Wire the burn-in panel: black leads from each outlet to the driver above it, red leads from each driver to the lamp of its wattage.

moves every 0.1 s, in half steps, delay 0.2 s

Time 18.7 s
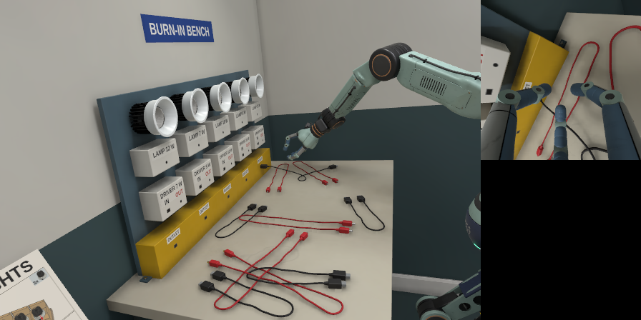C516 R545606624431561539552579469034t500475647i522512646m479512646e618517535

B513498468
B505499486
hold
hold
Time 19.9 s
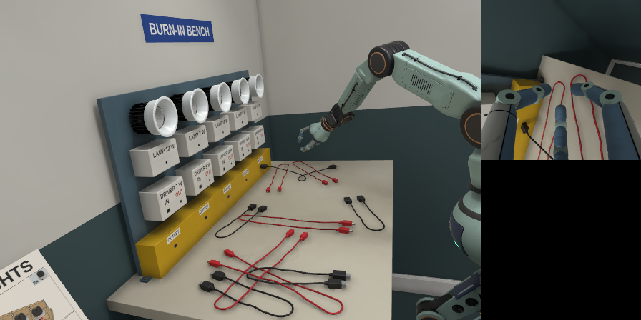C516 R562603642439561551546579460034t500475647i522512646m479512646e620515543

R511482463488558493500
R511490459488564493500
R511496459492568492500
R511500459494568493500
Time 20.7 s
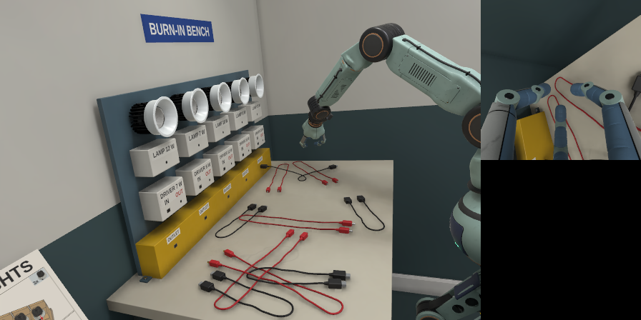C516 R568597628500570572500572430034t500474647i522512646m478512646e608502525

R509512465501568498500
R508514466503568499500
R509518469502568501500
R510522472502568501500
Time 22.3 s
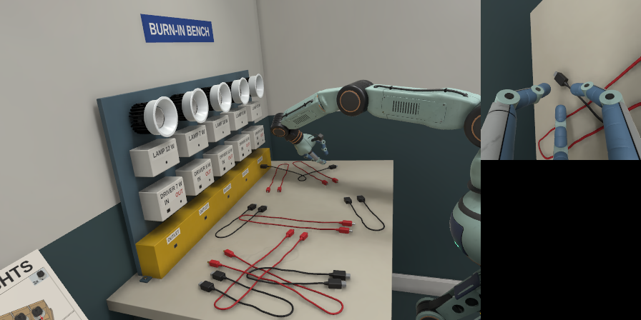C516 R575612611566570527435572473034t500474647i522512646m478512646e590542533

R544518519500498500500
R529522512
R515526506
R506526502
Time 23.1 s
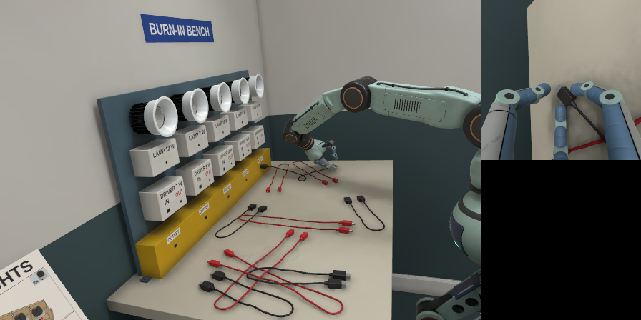C516 R586621615566570528436572473034t500474647i522512646m478512646e594540537

R500506500t500505500i496498500m504498500
R500506500t500505500i496498500m504498500
R500506500t500505500i496498500m504498500
R500508500t500505500m504499500
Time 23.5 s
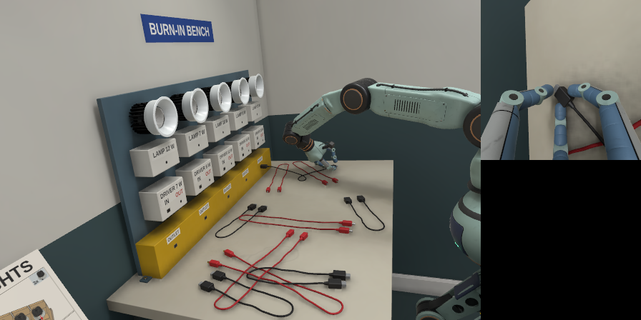C516 R586622615566570528436572473025t500479647i518509646m482509646e594541537

R500510500t500505500i501502500m499502500
R502510501t500505500
R502512501t500505500
Rt500504498i493500499m507500499
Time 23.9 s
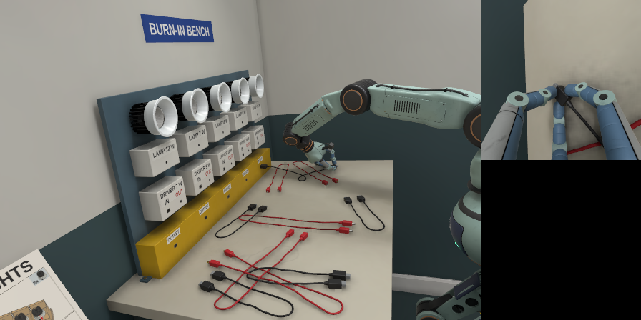C516 R586623615566570528436572473017t500486647i517506646m483506646e594542537

Rt500512493i482494492m518494492
Rt500520487i472489483m528488483
R502508501t500521486i471488481m529488481
R502500501500500500500
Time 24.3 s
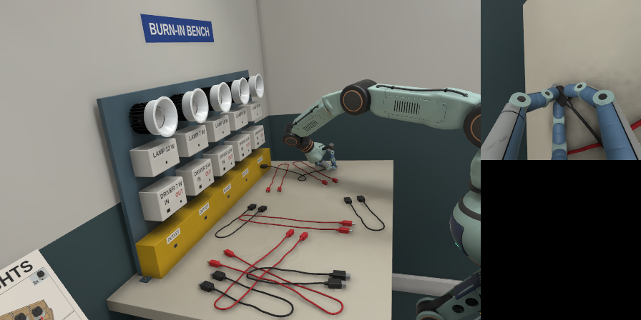C516 R586623615566570528436572473014t500488646i516505645m485505645e594542537

R502492501t500518488m528489481
R500474500t500515491i471489480m529489480
R500454500t500512493
R500444500
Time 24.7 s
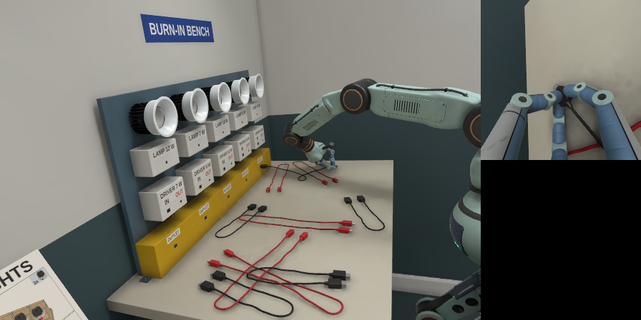C516 R586622615566569528436572473009t500494642i515504645m486504645e594541537

R500444500i470489479m530488479
R500464500
hold
Rt500511494i469489479m530489479
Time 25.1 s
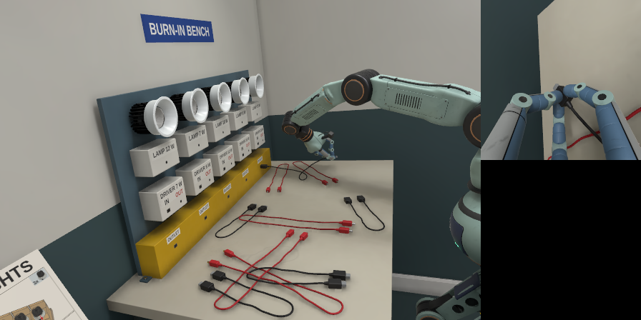C516 R586611615566570528436572473008t500494642i515504645m486504645e595534535

R500500500
hold
Rt500510494i469489478m531489478
R494492498500498500500
R483476495502492501500
R470464489502478501500t500509495i468490478m532490478
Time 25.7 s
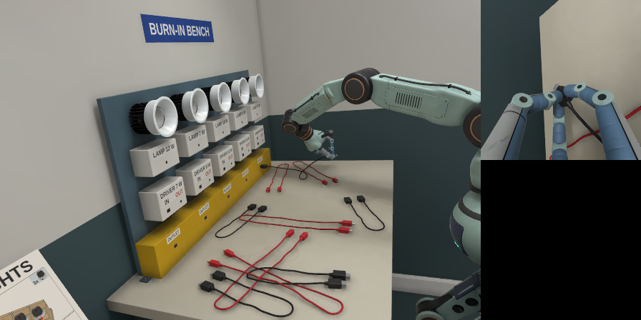C516 R586610615566570528436572473008t500495642i515505645m486504645e595533535

R461462485502462501500
R454464485500448500500
R453466487499438497500
R453472487498434499500t500508496i467490477m532490477
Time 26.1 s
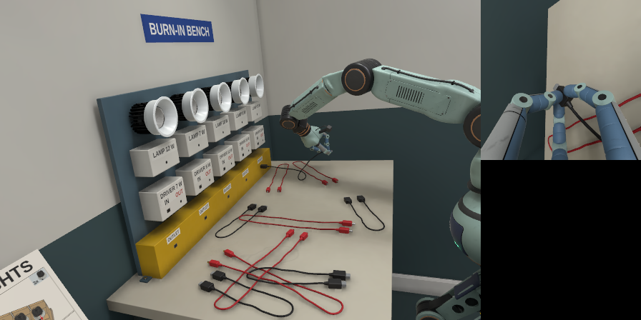C516 R580603614560570539441572464008t500495642i515505645m486505645e594523530

R453474489498432499500
R455476489499434502500
R456480490498434504500
R456480492497434503500t500507497
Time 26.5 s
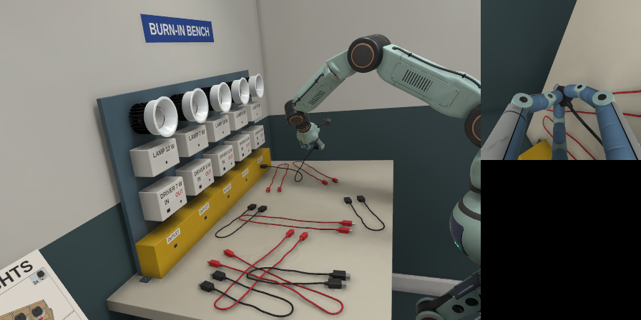C516 R569597612536569562466572439008t500494643i515505645m486505645e597506520

R456482492498432504500
R456484492498432504500
R453484493498434504500t500506496i467491476m533491476
R450484496500434504500
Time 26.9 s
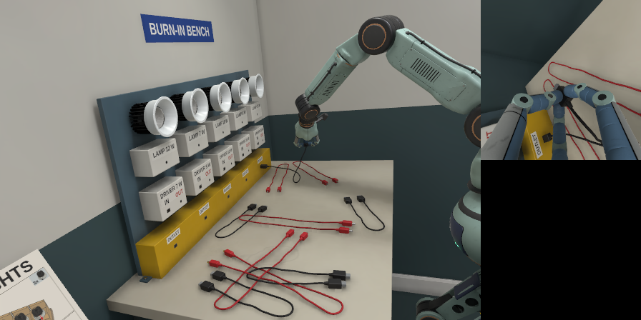C516 R558593610500571571499571429008t500494643i515505645m486505645e604495514

R446484499501432507500
R445486501503432508500t500505498i467491477m532491477
R442486504507432509500
R441488506509438510500t500504498
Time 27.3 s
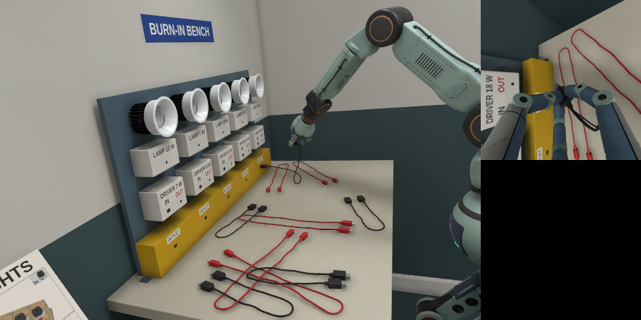C516 R545590607464570561532571437009t500494643i515505645m486505645e609492515

R442490508511444509500i467491476m533491476
R445492512509454508500t500504498
R449496513509466508500
R459500515508478508500
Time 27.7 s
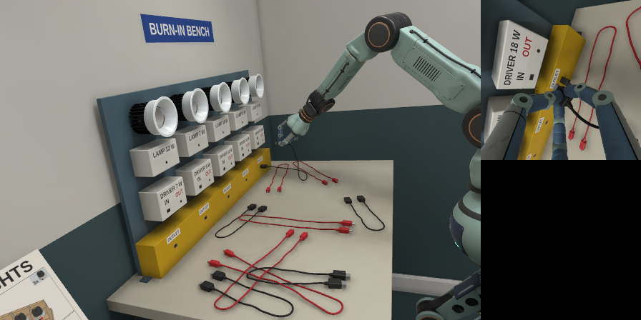C516 R532587607436565541552576462009t500494643i515505645m486505645e610496521

R469502513505488504500t500503499
R481502509503496503500
hold
Ri466492476
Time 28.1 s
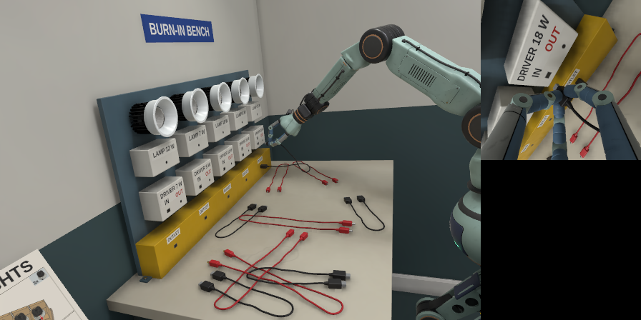C516 R523587609427560531555580476009t500494643i515505645m486505645e608503527

hold
hold
R494500504i466492475m534492475
R488500508499498497500
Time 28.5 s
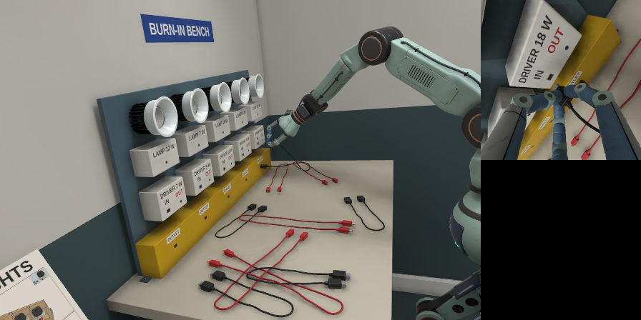C516 R522587609426559531554581477009t500494643i515505645m486505645e607504527

R485500511
R487500510
R486500507
R487500505
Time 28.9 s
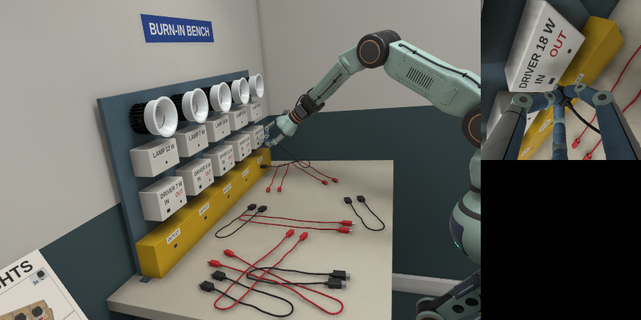C516 R519587611426560530556580477009t500494643i515505645m486505645e607506528

R488500503
R490498504
R490500504
R490500504t500502499
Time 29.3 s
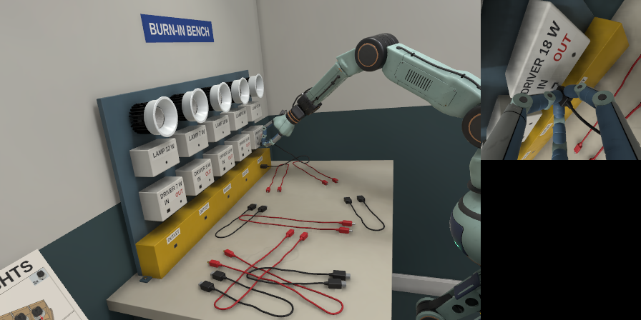C516 R516587612426560530556580477009t500494643i515505645m486505645e605508529

R485502505
R482504507m535492475
R482504507
R479504508
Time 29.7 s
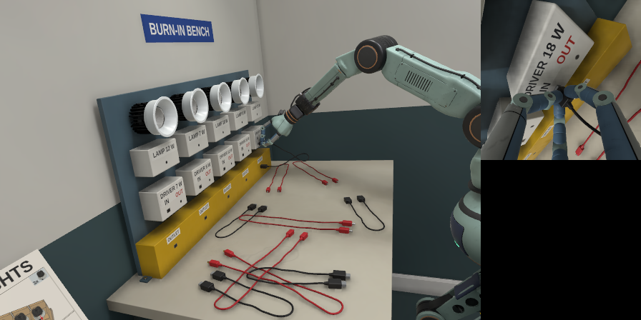C516 R515587613426560530556580477009t500495642i515506645m486506645e605510530

R482504507500500500500
Rt500513491i473486481m527486481
hold
hold
